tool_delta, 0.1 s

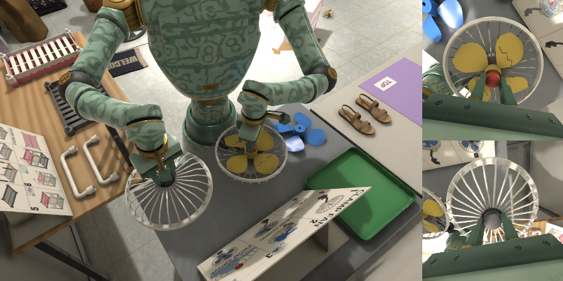R -163 627 368, 0 100 0, -79 0 -61, 36. L 78 714 523, 0 100 1, -39 1 -92, 28. Base. Camera 875, -5 79 61, 100 7 0

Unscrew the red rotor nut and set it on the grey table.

R501500500500500500490 L501503497500501497472 B500500500
